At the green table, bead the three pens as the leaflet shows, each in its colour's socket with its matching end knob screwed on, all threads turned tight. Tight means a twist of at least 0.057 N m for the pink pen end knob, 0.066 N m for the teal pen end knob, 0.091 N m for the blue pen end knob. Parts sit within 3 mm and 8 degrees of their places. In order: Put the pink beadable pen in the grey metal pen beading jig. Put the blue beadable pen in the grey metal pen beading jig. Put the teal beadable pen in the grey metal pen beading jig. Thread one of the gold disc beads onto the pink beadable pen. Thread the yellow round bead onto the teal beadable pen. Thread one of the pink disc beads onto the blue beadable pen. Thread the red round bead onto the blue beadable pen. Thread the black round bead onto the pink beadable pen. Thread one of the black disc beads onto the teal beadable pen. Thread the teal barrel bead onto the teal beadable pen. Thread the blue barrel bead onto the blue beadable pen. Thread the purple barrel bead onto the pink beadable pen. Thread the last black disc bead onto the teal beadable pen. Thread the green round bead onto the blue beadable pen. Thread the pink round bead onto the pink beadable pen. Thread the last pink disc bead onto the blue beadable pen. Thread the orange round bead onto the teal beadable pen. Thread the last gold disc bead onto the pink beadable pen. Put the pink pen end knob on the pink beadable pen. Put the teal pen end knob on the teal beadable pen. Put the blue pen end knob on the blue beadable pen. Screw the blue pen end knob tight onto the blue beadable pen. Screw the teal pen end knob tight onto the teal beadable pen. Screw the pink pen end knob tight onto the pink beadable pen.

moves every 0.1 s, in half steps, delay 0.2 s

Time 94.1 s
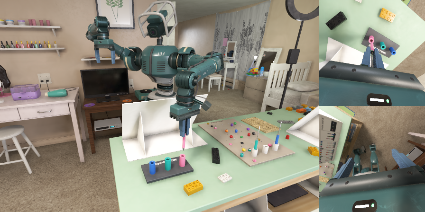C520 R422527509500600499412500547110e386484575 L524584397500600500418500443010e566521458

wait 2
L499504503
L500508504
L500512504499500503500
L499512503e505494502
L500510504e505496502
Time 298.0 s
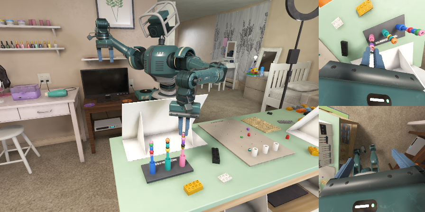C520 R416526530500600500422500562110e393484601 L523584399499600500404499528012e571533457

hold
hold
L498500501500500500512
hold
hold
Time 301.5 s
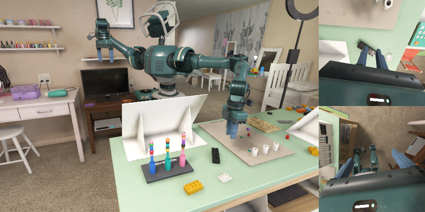C520 R416527530500600500422500562110e393484601 L581598416499600499528500404024e609525484

L557522517500450500500e515494520
L564526518500452500500e515500520
L562528517501452502500e511498515
L557526517500450500500
L550526515500448500500
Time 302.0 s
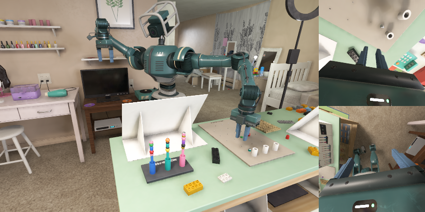C520 R416526530500600499422500562110e393483601 L596604420498600499568501426024e612523490

L543526514500448500500
L535524511502450499500
L527522508502454499500
L518522505500468500500
L511518504500484500500
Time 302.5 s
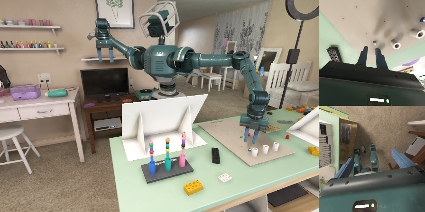C520 R416527530500600500422500562110e393483601 L607611423499600500594501465024e613522491

L504510500500494500500
hold
hold
hold
L499512503
L499524503
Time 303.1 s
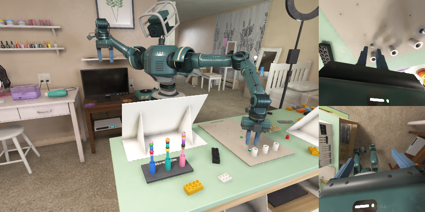C520 R416527530500600500422500562110e393483601 L609613424498600500596501473024e613522490

L500532500
L500534500
L500528500
L500518500
L500508500
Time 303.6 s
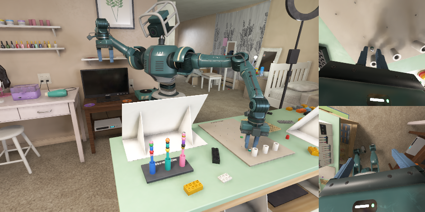C520 R416527530500600500422500562110e393483601 L608620424498600500596502472024e611524487

hold
hold
L500500500500500500476
hold
hold
hold
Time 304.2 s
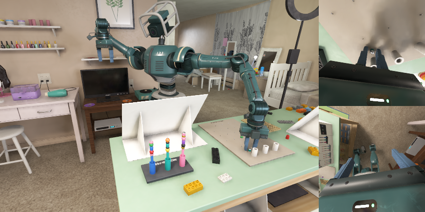C520 R416527530500600500422500562110e393483601 L609622424499600500596501473019e610525487

L500498500
L500484500
L497466499
L488448497500498500500
L476436495500496500500
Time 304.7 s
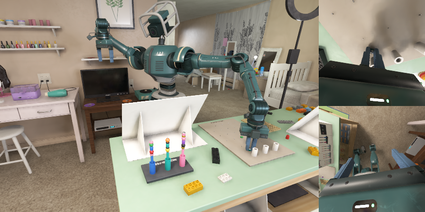C520 R416527530500600500422500562110e393483601 L608620424498600500596501472012e611524488

L458428490500492500500
L442424486500486500500
L427428481500484500500
L419434478500484500500
L412442477500484500500
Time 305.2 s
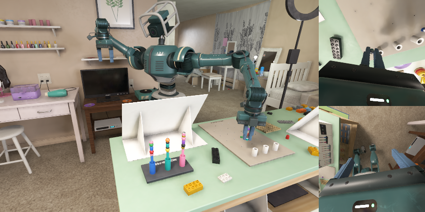C520 R416527530500600500422500562110e393483601 L598601422499600499598501480012e613521491

L408446474500482500500
L407452470501482502500
L405458467501484502500
L404464465500484500500
L401468462500484500500
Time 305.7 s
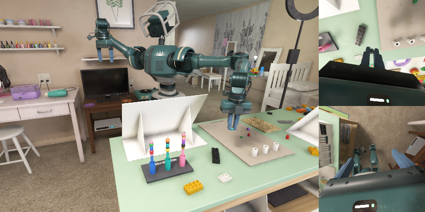C520 R416527530500600500422500562110e393483601 L574586415498600500600502496012e606525481

L400472460500486500500
L402474459500486500500
L402478459500486500500e422510444
L400484460500484500500
L398490461498484501500
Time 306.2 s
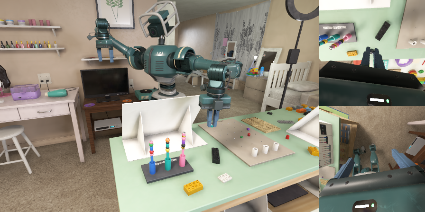C520 R416527530500600500422500562110e393484601 L548578404498600500600502510012e588532465

L397498464500484500500
L401506467499484498500
L405512471497484499500
L420516476498486501500
L438518483498488501500
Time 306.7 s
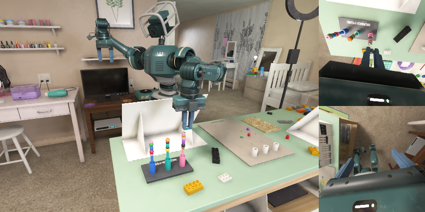C520 R416527530500600500422500562110e393484601 L518577394499600501597501526012e562533455

L460514489498492501500
L475510493500496500500
L489504496500498500500
L497502499
hold
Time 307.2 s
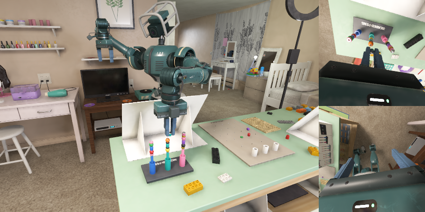C520 R416526530500600500422500562110e393484601 L508581391499600501595501532012e550533453

hold
hold
L497502503
L495504509
L495506509
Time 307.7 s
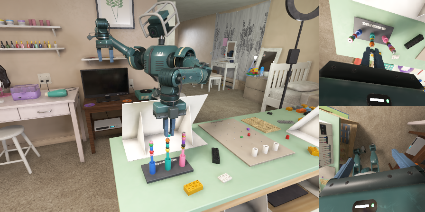C520 R416527530500600500422500562110e393484601 L508581391499600500595501533012e551534453

L495506509
L497506508
L500510504
L500512500
L500510500
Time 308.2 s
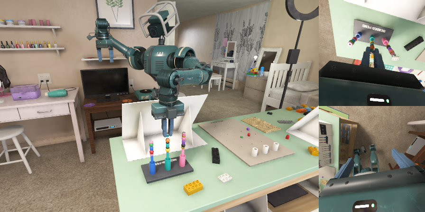C520 R416527530500600500422500562110e393484601 L507583393499600500595501533012e552535454

L500506500
hold
hold
L498500501500524500500
L500500500501554502500
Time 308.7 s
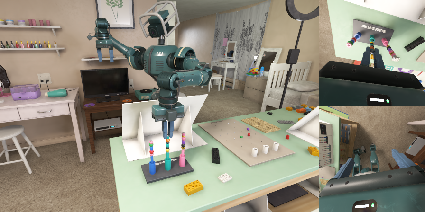C520 R416527530500600500422500562110e393484601 L507584393499600500595501533012e552536454

L500500500501582502500e504492500
L500500500499598503500
L499500498498608501500
L499502498500610500500
L500500500500610500500
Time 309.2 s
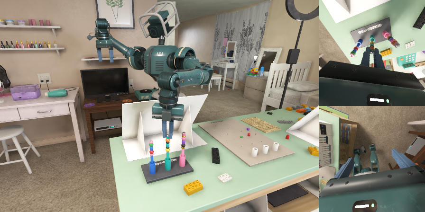C520 R416527530500600500422500562110e393484601 L507584393499600500591501459012e553535454

L500500500500610500500
L499500498500610500500e500492500
L499500498500610500500
L499500498498610501500
L499500498498610501500
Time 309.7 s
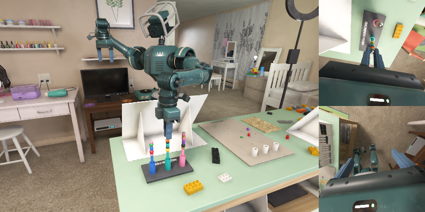C520 R416526530500600499422500562110e393484601 L507584393499600500513501401012e553534454

L499500498500610500500
L499500498500610500500
L499500498498610501500e501492497
L500500500498612501500
L500500500498612501500
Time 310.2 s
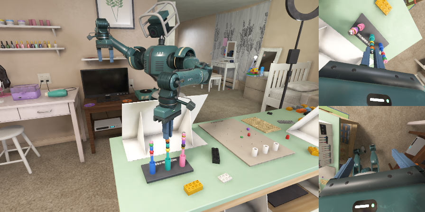C520 R416526530500600500422500562110e393484601 L507584393499600501423500437012e552533454

L497502499498606501500
L497500499498588501500
L497500499500568500500
L499500498501538502500
hold
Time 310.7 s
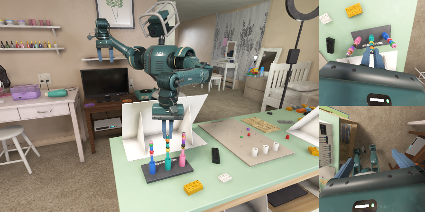C520 R416527530500600500422500562110e393483601 L507584393499600500402499518012e552533454

hold
hold
L498500501500502500512
hold
hold
hold
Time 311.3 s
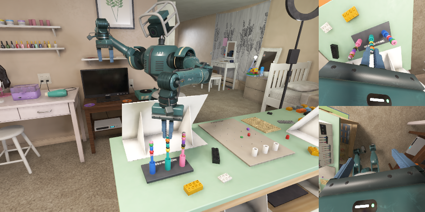C520 R416527530500600500422500562110e393483601 L507584393499600500403499525017e552533454

L502492499
L502476499
L507462501500498500500
L518456505500494500500
L538462512500482500500e545482504
